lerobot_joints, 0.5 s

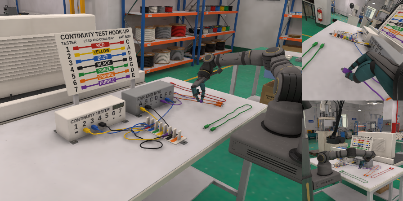R joints 62 77 71 74 -27 79 -61, 470 -68 53, -40 17 -90, 39 92 0, 2, tips 13 28 104, 14 49 106, 5 38 53. Torso joints 513. Base. Camera -180 994 525, 63 -68 -37, -73 -69 3
{"j1.pos": 62.1, "j2.pos": 76.9, "j3.pos": 70.9, "j4.pos": 74.5, "j5.pos": -26.9, "j6.pos": 79.0, "j7.pos": -60.6, "grip.pos": 3, "thumb_x.pos": 13.0, "thumb_y.pos": 28.2, "thumb_z.pos": 104.1, "index_x.pos": 14.2, "index_y.pos": 48.6, "index_z.pos": 106.0, "middle_x.pos": 5.2, "middle_y.pos": 37.7, "middle_z.pos": 53.0, "t1.pos": 513.2, "forward.pos": 0.0, "left.pos": 0.0, "turn_left.pos": 0.0}

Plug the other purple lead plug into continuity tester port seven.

{"j1.pos": 84.0, "j2.pos": 66.1, "j3.pos": 72.0, "j4.pos": 97.8, "j5.pos": -22.5, "j6.pos": 51.1, "j7.pos": -40.9, "grip.pos": 0, "thumb_x.pos": 14.6, "thumb_y.pos": 38.2, "thumb_z.pos": 101.2, "index_x.pos": 15.6, "index_y.pos": 37.7, "index_z.pos": 102.4, "middle_x.pos": 5.2, "middle_y.pos": 37.9, "middle_z.pos": 52.7, "t1.pos": 513.5, "forward.pos": 0.0, "left.pos": 0.0, "turn_left.pos": 0.0}
